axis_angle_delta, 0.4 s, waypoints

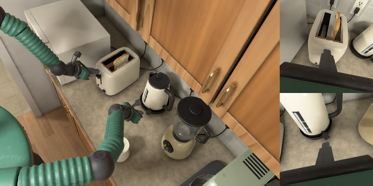R 717 -107 1050, 64 6 -77, 8 -100 -1, 0. L 649 209 1141, 76 6 -65, 9 -100 1, 0. Camera 262 -539 2091, 42 42 -81, 78 -63 8

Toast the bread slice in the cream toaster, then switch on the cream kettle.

right position: 0.0 0.0 0.0; gripper: 0.1
left position: 0.5 0.0 -4.8
